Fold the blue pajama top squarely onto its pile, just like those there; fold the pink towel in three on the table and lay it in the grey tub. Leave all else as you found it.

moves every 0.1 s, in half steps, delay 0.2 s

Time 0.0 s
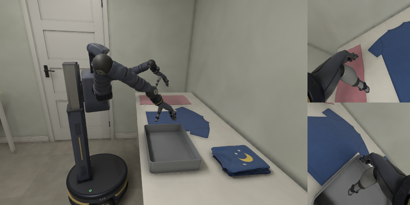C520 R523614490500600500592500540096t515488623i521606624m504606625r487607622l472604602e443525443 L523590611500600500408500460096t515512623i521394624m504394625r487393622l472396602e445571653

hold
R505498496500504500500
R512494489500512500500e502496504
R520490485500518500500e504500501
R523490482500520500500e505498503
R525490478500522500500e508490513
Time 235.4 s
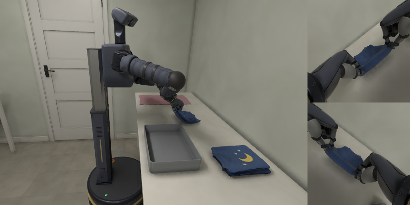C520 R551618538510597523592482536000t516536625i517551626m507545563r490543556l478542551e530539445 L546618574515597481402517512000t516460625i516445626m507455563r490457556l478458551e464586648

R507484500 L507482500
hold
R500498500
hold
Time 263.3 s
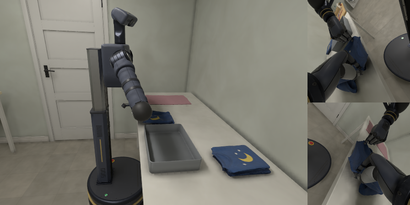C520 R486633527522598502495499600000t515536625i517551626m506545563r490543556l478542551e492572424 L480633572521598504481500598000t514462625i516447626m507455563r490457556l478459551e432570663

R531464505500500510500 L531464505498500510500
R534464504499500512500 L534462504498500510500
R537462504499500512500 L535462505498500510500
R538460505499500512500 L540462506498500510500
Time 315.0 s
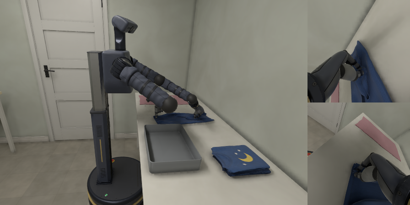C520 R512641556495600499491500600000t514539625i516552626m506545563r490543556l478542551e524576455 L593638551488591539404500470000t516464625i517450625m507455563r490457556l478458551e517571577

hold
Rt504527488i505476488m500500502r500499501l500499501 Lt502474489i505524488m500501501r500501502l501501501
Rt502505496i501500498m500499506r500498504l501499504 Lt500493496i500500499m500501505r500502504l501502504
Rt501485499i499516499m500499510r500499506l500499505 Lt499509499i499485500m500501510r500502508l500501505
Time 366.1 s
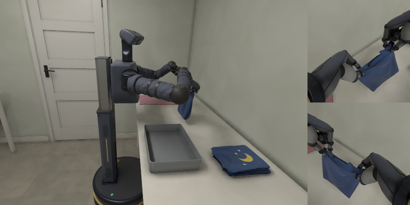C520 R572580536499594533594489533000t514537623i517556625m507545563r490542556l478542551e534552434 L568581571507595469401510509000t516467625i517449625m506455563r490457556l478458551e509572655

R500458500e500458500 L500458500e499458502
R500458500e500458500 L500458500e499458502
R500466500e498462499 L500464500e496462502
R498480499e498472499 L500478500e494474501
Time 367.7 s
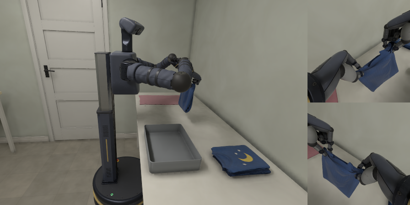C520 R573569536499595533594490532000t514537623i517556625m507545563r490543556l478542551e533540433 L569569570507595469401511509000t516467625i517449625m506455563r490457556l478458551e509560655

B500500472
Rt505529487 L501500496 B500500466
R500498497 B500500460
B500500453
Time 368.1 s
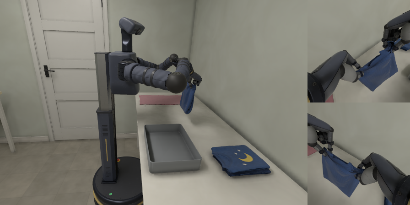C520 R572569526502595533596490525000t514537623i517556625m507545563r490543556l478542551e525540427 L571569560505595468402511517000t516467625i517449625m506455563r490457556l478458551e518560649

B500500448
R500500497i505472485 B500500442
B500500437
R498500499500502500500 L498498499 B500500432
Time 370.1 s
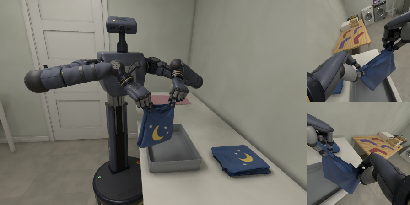C520 R490569418530595513565490425000t510538623i516555625m507545563r490543556l478542551e380540416 L521569435474595482471511595000t519467625i517450625m506455563r490457556l478458551e577560521

B500500435
B500500440
R502500501 B500500446
B500500452
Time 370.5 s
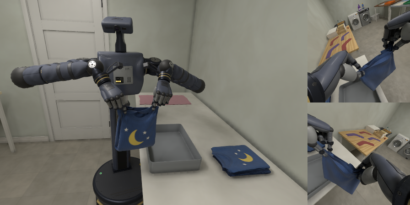C520 R466569411532594507549489413000t509539623i516555625m507545563r490543556l478542551e358540431 L499569422471595487490511599000t519467625i517450625m506455563r490457556l478458551e571560496

L502500501 B500500458
B500500464
B500500471
B500500477
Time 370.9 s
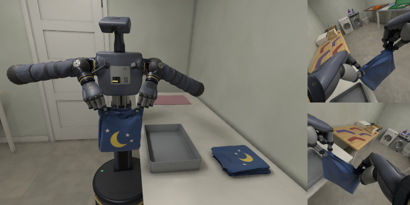C520 R449569410533595502537489408000t509539623i517555625m507545563r490543556l478542551e345540443 L484569416469595491503511599000t519467625i517450625m506455563r490457556l478458551e564560480

B500500484
R504500501 L504500501 B500500491
B502500498
B508500500
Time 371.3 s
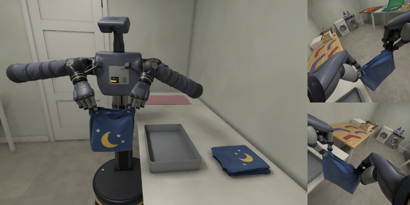C520 R443569410533594501532489406000t509539623i517555625m507545563r490543556l478542551e340540448 L477569414469595492508511599000t520467625i517450625m506455563r490457556l478458551e561560474

B517500501
R499500494500498500500 B528500501
R499502492 B537500501
B545500500
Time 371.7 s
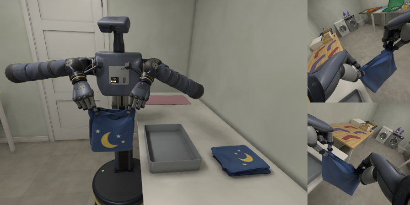C520 R444568404533595500533489406000t509539623i517555625m507545563r490542556l478542551e341540441 L479568408469595492508511599000t519467625i517450625m506455563r490457556l478458551e562560468

B553500500
B559500500
B564500500
B567500500
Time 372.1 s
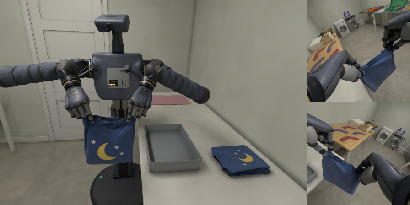C520 R447568382533595501533489406000t509539623i517555625m507545563r490543556l478542551e344540420 L481569386469595492508511599000t519467625i517450625m506455563r490457556l478458551e565560446

B570500500
B570500500
B569500500
B567500500
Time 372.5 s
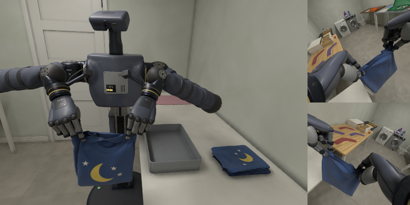C520 R450569352533595501533489406000t509539623i517555625m507545563r490543556l478542551e347540391 L485569356469595492508511599000t519467625i517450625m506455563r490457556l478458551e569560417

B563500500
B557500500
B551500500
B544500500
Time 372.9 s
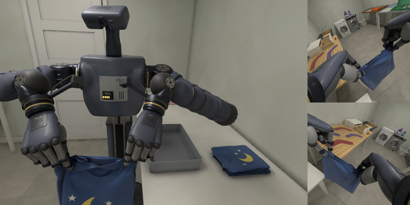C520 R454569325533595501533489406000t509539623i517555625m507545563r490543556l478542551e351540364 L488569329469595493508510599000t519467625i517450625m506455563r490457556l478458551e572560390

B535500500
B525500500
Lt500466485 B516500500
hold
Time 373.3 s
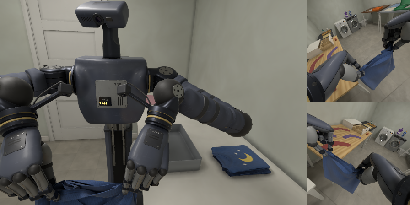C520 R456569309533595501533490406000t509539623i517555625m507545563r490543556l478542551e353540348 L490569313469595493508510599000t519467625i517450625m506455563r490457556l478458551e574560375

B501500504
B500500510
L500498503 B501500518
B501500524
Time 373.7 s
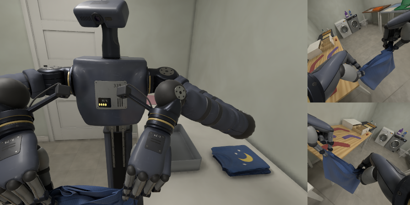C520 R457568308533594501534489407000t509539623i517555625m507545563r490543556l478542551e354540345 L492569313469595492507511599000t519467625i517450625m506455563r490457556l478458551e575560374

R504502498 L504500498 B502500531
B503500537
B503500544
L502500501 B504500550
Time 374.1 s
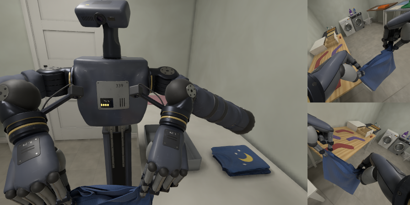C520 R469569308532594504542489410000t509539623i517555625m507545563r490542556l478542551e363540336 L503569316470595489498511599000t519467625i517450625m506455563r490457556l478458551e580560384

B504500555
B505500560
R502500501 L502500501 B505500565
B505500569
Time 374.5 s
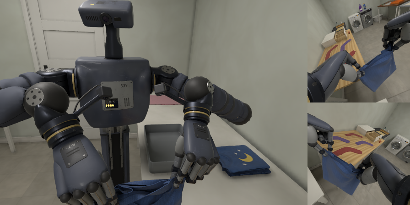C520 R490569310531595509556489418000t509538623i517555625m507545563r490543556l478542551e380540320 L522569323472595485482511598000t519467625i517450625m506455563r490457556l478458551e587560403

L500500503500498500500 B505500573
R500498503 B506500577
B507500580
B507500582
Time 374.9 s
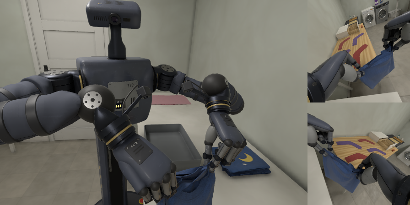C520 R517569318529595516572489432000t510538623i517555625m507545563r490543556l478542551e408540304 L545569337476595479461511592000t518467625i517450625m506455563r490457556l478458551e592560429

L502500501 B506500584
B506501586
B507501587
B507501587
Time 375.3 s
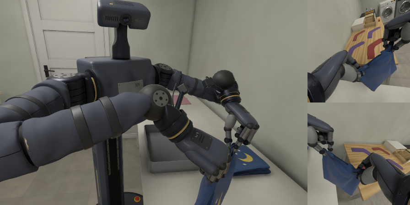C520 R545569333524595522587489452000t510538623i516555625m507545563r490543556l478542551e442540294 L568569359482595474440510579000t517466625i517449625m506455563r490457556l478458551e590560460

B507501586
R500500500 B507501586
B507501584
L499498502 B506501582
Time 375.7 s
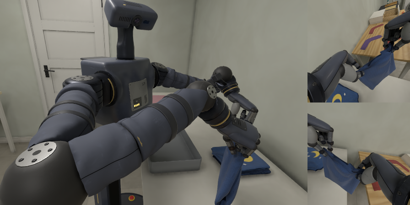C520 R569569356517595528596489476000t511538623i516555625m507545563r490543556l478542551e480540292 L585569387489595470422510561000t517466625i517449625m506455563r490457556l478458551e581560491

B506501579
Lt502467485 B506501576
B505500572
B505500568
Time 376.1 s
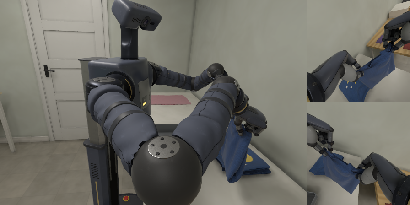C520 R586569383510595531599489499000t512537623i516555625m507545563r490542556l478542551e514540299 L593569417496595468409511541000t516466625i517449625m506455563r490457556l478458551e565560516

R498498499 B505500563
L498498499 B505500559
B504500553
L500500497 B504500548
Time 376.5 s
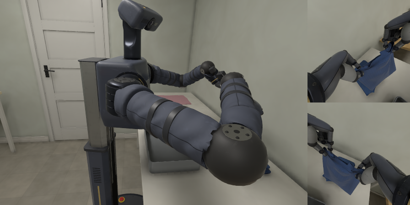C520 R594569406504595532598489518000t512537623i516555625m507545563r490542556l478542551e540540310 L595569441503595468403511523000t516466625i517449625m506455563r490457556l478458551e549560533

B503500542
B502500536
R500500497 B502500529
B502500522
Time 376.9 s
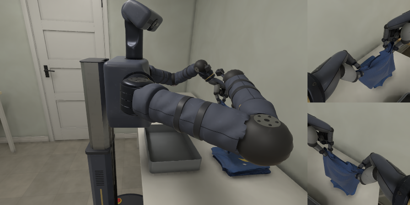C520 R597569423500595533595489530000t513537624i516555625m507545563r490543556l478542551e556540321 L594569457507595469401511510000t515466625i517449625m506455563r490457556l478458551e536560542

R500500497 B501500515
R500500497 L501500496500502500500 B501500508
hold
hold
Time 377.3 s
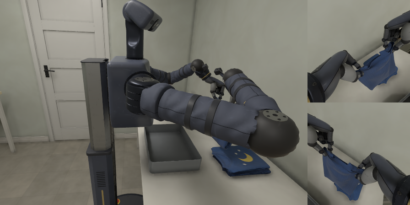C520 R598569429499595533593489535000t513537624i516555625m507545563r490542556l478542551e561540325 L593569463508595469401511506000t515466625i517449625m506455563r490457556l478458551e531560545

hold
hold
hold
hold
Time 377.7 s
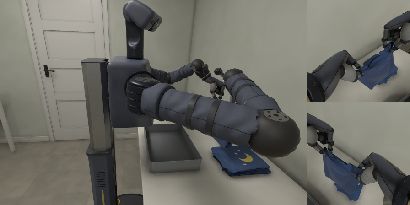C520 R598569428499595533593489535000t513537624i516555625m507545563r490543556l478542551e561540325 L593569463508595469401511506000t515466625i517449625m506455563r490457556l478458551e531560545

hold
hold
hold
hold
hold
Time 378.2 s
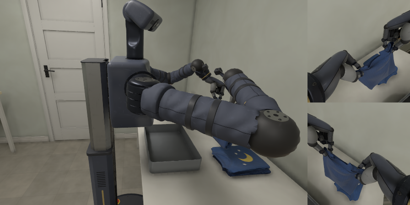C520 R598569428499595533593489535000t513537624i516555625m507545563r490542556l478542551e561540325 L593569463508595469401511506000t515466625i517449625m506455563r490457556l478458551e531560545

hold
hold
hold
hold
L499500502
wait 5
R511500498501500498500 L512500496500500497500
R525500493502500494500 L525500493499500494500
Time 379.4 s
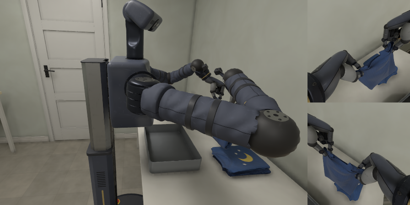C520 R598569428499595533593489535000t513537624i516555625m507545563r490543556l478542551e561540325 L593569463508595469401511506000t515466625i517449625m506455563r490457556l478458551e531560546

R534502490503500492500 L531502490500498493500
R538504488503498492500 L536502491501498491500
R540504489503498492500 L538504490500498490500
R541502490504500491500 L538504490498498489500
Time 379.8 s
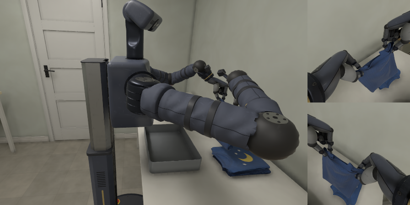C520 R604569427503594534592484535000t513537624i516555625m507545563r490543556l478542551e560541324 L599569461513594469401515506000t515466625i517449625m506455563r490457556l478458551e533561543

R543504491504500491500 L540506491500498490500
R544506489504500491500 L543504491500500490500
R547506489505500489500 L546506490498500489500
R548506490504498488500 L547508492499498487500
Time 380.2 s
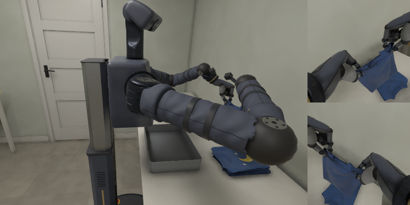C520 R614570425509593537591478535000t513537624i516555625m507545563r490543556l478542551e559543323 L608570459520593468403522505000t515466625i517449626m506455563r490457556l478458551e536563539

R547508492504498488500 L547508492500498486500
R549508493505500486500e500504500 L546508493500498486500
R549510493508500486500e498508499 L546510493499498484500
R549510493508498486500 L548512494499498484500
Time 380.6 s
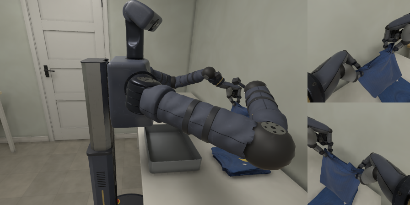C520 R625572423516590539588469535000t513537624i516555625m507545563r490543556l478542551e559545323 L619572457528591469405531504000t515466624i517449626m506455563r490457556l478458551e538566535

R549514493506498485500 L546512493500498483500i507533481
R548514494506500485500 L545514495500498483500
R545514495506500485500 L544514497499500484500e505512486
R544514497506500485500i506471485 L543514498499500484500
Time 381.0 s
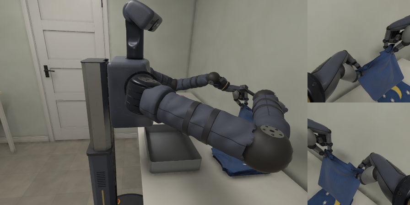C520 R636575421525586544584458534000t513538623i516556625m507545563r490543556l478542551e560549324 L629575456539586468409542503000t515465624i517449626m506455563r490457556l478458551e540570531

R544514497506500487500 L542514500499498484500
R541514497506498487500 L538516498500498486500
R538514498505498489500t506529487 L537514499499498487500
R536514498505500489500 L534514497499498487500
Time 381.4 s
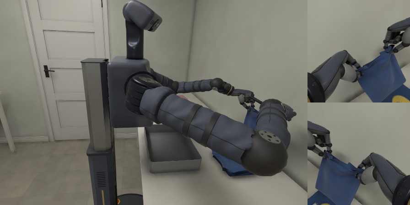C520 R645577421533582548579449533000t513538623i516556625m507545563r490543556l478542551e561553326 L639578455548582468414551502000t515465624i517449626m506455563r490457556l478458551e541573528

R533514498505500489500 L532514500501498488500
R527512499504500491500 L524512500500500490500
R516506499 L514506500
L504500501
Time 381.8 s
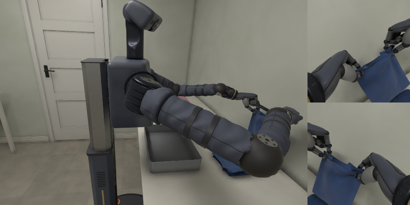C520 R653580421539577550575442532000t513538623i516556625m507545563r490543556l478542551e562557329 L646581455554578469418558502000t515465624i517449626m506455563r490457556l478458551e541576524

hold
hold
hold
hold
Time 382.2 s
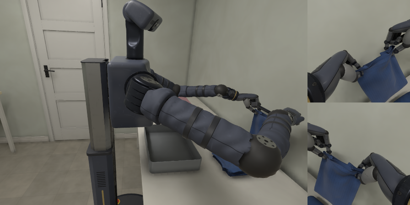C520 R653581421539577550575441532000t513538623i516556625m507545563r490543556l478542551e562557330 L646581455555577468419559502000t515465624i517449626m506455563r490457556l478458551e541576524

R502498501 L502500501
L500500503
hold
hold
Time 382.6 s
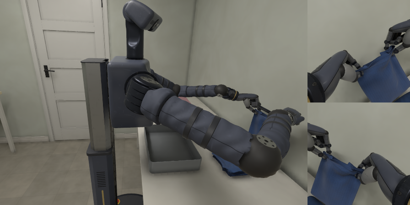C520 R653580421539577550575441532000t513538623i516556625m507545563r490543556l478542551e562557330 L647581455555577468419559502000t515465624i517449626m506455563r490457556l478458551e541576524

hold
R500500500
hold
hold
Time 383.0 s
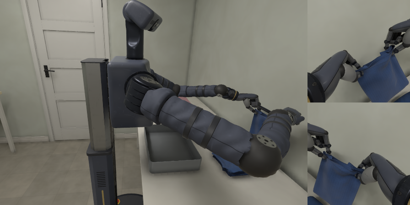C520 R653580421539577550575441532000t513538623i516556625m507545563r490543556l478542551e562557330 L647581455555577468419559502000t515465624i517449626m506455563r490457556l478458551e541576524

hold
hold
hold
hold
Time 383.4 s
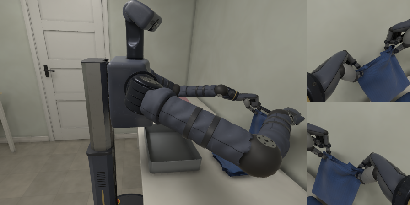C520 R653581421539577550575441532000t513538623i516556625m507545563r490543556l478542551e562557330 L647581455555577468419559502000t515465624i517449626m506455563r490457556l478458551e541576524

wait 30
R497512500 L498512499
R497524500501500498500 L498524499500500497500
R496530499 L496530499
R492528497500502497500 L493528500500502497500
R487522498 L488520499
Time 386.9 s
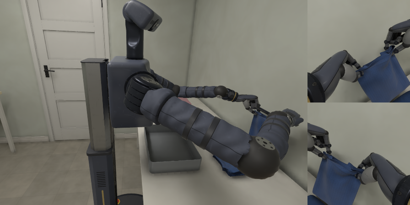C520 R653584421540577551574441531000t513538623i516556625m507545563r490543556l478542551e561561330 L646584455556577468419559501000t515465624i517449626m506455563r490457556l478458551e540579523

R481516499502500497500 L482514497
R473510496502500497500 L473510496500500497500e484512509
R466508493i506470484 L466510493
R461506493 L461508493501500498500
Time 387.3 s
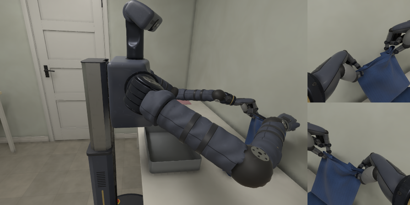C520 R650588420541576551573439531000t513538623i516556625m507545563r490543556l478542551e558567329 L644588455556576468420560502000t515465624i517449626m506455563r490457556l478458551e537582524

R461508493501500498500 L461510493501500498500
R461510493501500498500 L461508493
R461510493 L461508493
R460510491 L461510493
